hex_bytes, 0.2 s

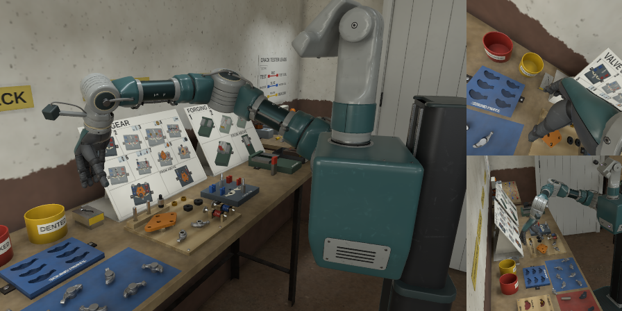R -337 295 746, 19 97 -18, -71 26 65, 95, tips 15 -9 124, 21 98 126, 3 103 125, -13 103 122, -27 99 105. Base. Camera 1317, 0 29 96, 100 0 0

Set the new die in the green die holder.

7C695684C6A772073801F800800800800800800800800800800800800800800800800800800
